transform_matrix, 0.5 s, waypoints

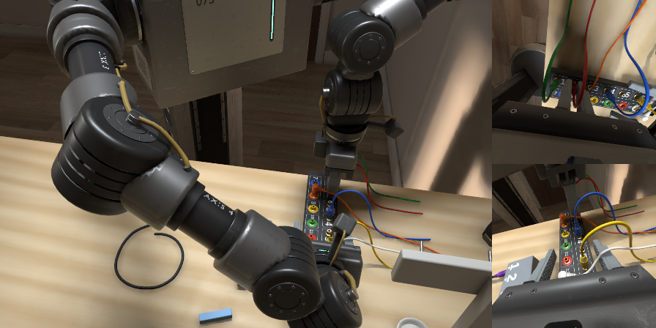R 486 -18 38, -71 56 -43, 61 79 0, 71. L 408 62 47, 0 0 -100, 79 -61 -1, 11. Base. Camera 798 -320 586, -65 33 -68, 46 89 0
right matrix: -0.340 0.614 -0.713 0.486 0.260 0.790 0.556 -0.018 0.904 0.003 -0.428 0.038; gripper: 0.071
left matrix: 0.613 0.790 -0.005 0.408 0.790 -0.613 0.003 0.062 -0.001 -0.006 -1.000 0.047; gripper: 0.011
base: 0.000 0.000 0.000

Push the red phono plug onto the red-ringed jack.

right matrix: -0.346 0.613 -0.710 0.472 0.265 0.790 0.553 -0.009 0.900 0.003 -0.436 0.034
left matrix: 0.618 0.786 -0.005 0.409 0.786 -0.618 0.004 0.062 0.000 -0.006 -1.000 0.048; gripper: 0.000
